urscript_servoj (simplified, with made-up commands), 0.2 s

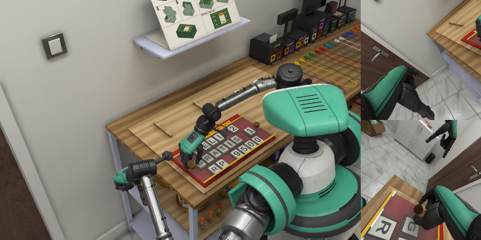R joints 120 17 -105 96 113 -42 -13, 452 137 894, 0 1 -100, 8 100 1, 19, tips 15 23 124, 15 71 125, 6 43 74, -10 40 66, -21 39 59. L joints 125 108 -88 126 86 -77 19, 417 417 982, 0 1 -100, -100 1 0, 72, tips 15 12 123, 15 -106 124, 6 -44 74, -10 -40 66, -21 -39 60. Torso joints 163. Base. Camera -317 776 1898, 62 -48 -62, -64 -77 -5
right: servoj([2.0901, 0.2883, -1.8324, 1.6831, 1.9720, -0.7278, -0.2323])
right: rq_move(205)
right: set_thumb([0.015, 0.023, 0.124])
right: set_index([0.015, 0.071, 0.125])
right: set_middle([0.006, 0.043, 0.074])
right: set_ring([-0.010, 0.040, 0.066])
right: set_little([-0.021, 0.039, 0.059])
left: servoj([2.1844, 1.8793, -1.5403, 2.2043, 1.5030, -1.3499, 0.3232])
left: rq_move(63)
left: set_thumb([0.015, 0.012, 0.123])
left: set_index([0.015, -0.106, 0.124])
left: set_middle([0.006, -0.044, 0.074])
left: set_ring([-0.010, -0.040, 0.066])
left: set_little([-0.021, -0.039, 0.060])
set_torso([0.163])
set_base([0.000, 0.000, 0.0000])

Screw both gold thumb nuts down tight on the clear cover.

right: servoj([2.0865, 0.2872, -1.8360, 1.6835, 1.9666, -0.7225, -0.2300])
right: rq_move(199)
right: set_thumb([0.015, 0.022, 0.125])
right: set_index([0.015, 0.073, 0.125])
right: set_middle([0.006, 0.043, 0.073])
left: set_little([-0.021, -0.039, 0.059])
set_base([0.000, 0.000, 0.0002])
